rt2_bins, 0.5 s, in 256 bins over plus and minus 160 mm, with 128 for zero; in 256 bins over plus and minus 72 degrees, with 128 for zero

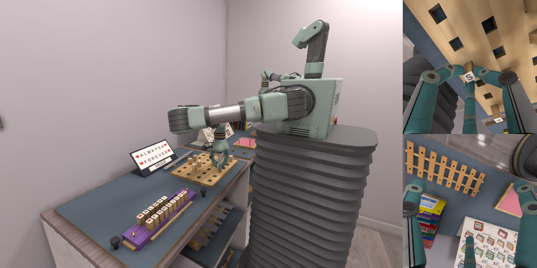R 471 -643 279, 0 0 -100, 0 100 0, 142, tips 0 -82 147, 71 41 147, -71 41 147. L 365 149 64, 0 0 -100, 99 17 0, 19, tips 0 15 147, 17 -10 147, -15 -8 147. Base. Camera -131 872 492, 62 -73 -28, -77 -64 -2

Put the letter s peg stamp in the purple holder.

0 128 128 128 128 128 128 0 128 128 128 128 128 128 128 128 128 129 148 184 128 128 116 253 128 127 126 122 132 125 135 132 124 128 128 128
